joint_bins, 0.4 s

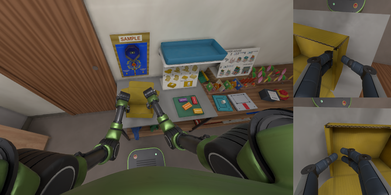R joints -19 13 84 -25 -103 -78, 523 -80 888, -1 26 -97, -5 96 26, 6, tips 0 -19 143, 12 4 147, -12 4 147. L joints -13 9 89 -29 -105 -80, 508 146 887, 1 -19 -98, -4 98 -19, 3, tips 0 5 140, 12 -14 146, -12 -16 148. Torso joints 733. Base. Head -6 57. Camera 104 -6 1725, 54 -5 -84, -10 -99 0

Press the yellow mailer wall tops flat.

127 127 128 122 128 127 4 128 142 128 128 128 128 128 128 128 128 128 128 128 128 128 1 128 128 128 128 129 128 128 129 127 128 128 128 128 128 128
